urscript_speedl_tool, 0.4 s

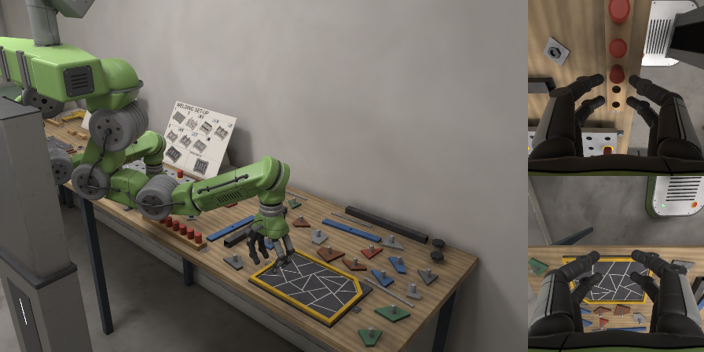R 18 716 1037, 0 100 0, -76 0 65, 44, tips 18 -30 146, 18 30 147, -18 30 147, -18 -30 147. L -380 805 1493, 0 100 1, -67 0 -74, 34, tips 18 25 147, 18 -25 147, -18 -25 146, -18 25 146. Base. Camera 873, 0 41 91, 100 0 0

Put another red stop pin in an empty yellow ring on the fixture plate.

speedl(in_tool([-0.001, 0.000, 0.000, 0.00, 0.00, 0.00]), a=5) # right
rq_move(166) # right
set_thumb([0.000, 0.000, 0.000]) # right
set_index([0.000, 0.000, 0.000]) # right
set_middle([0.000, 0.000, 0.000]) # right
set_ring([0.000, 0.000, 0.000]) # right
speedl(in_tool([0.001, -0.003, 0.040, 0.00, 0.00, 0.00]), a=5) # left
rq_move(186) # left
set_thumb([0.000, 0.000, 0.000]) # left
set_index([0.000, 0.000, 0.000]) # left
set_middle([0.000, 0.000, 0.000]) # left
set_ring([0.000, 0.000, 0.000]) # left
set_base([0.000, 0.000, 0.000])
